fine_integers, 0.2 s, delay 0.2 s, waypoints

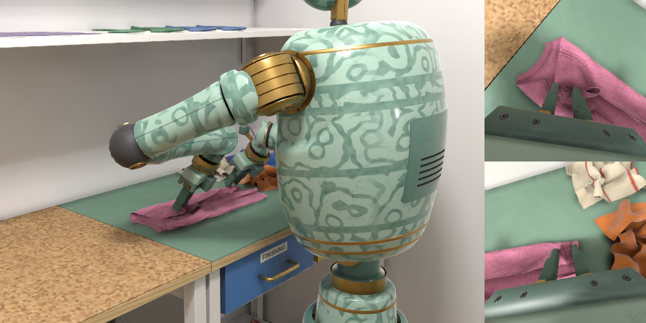R 500 -133 838, 67 0 -74, 0 -100 0, 26. L 447 130 844, 49 19 -85, 36 -93 0, 26. Base. Camera -598 1112 1312, 63 -74 -24, -76 -65 0
49957,-13332,83796,29322,35,11225,2557,44699,12978,84432,-28759,-5424,-8144,2616,0,0,0

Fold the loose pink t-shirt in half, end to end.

49845,-14742,87796,29964,140,9241,2956,44587,11568,87432,-30087,-3805,-6070,2916,-43,2,-2
